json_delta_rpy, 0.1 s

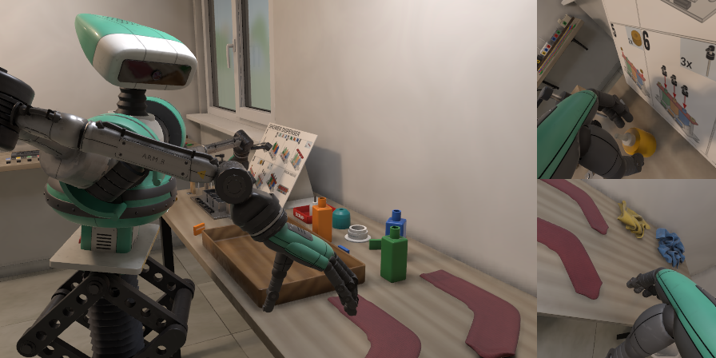R 385 -460 196, 0 0 -100, 100 0 0, 96, tips 15 -12 123, 21 106 124, 4 106 125, -13 107 122, -28 104 102. L 295 837 53, -10 3 -99, 10 -99 -4, 44, tips 15 -18 124, 24 -77 125, 6 -77 125, -10 -40 66, -21 -39 60. Base. Camera 292 -1121 556, 6 97 -25, 100 -6 -2

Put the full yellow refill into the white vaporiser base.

{"left": {"position": {"x": 0.3, "y": -0.5, "z": -1.1}, "grip": 0.29, "thumb": {"thumb_x": 0.1, "thumb_y": -3.9, "thumb_z": 0.2}, "index": {"index_x": 0.0, "index_y": 4.6, "index_z": 0.0}, "middle": {"middle_x": 0.0, "middle_y": 5.4, "middle_z": 0.0}}}
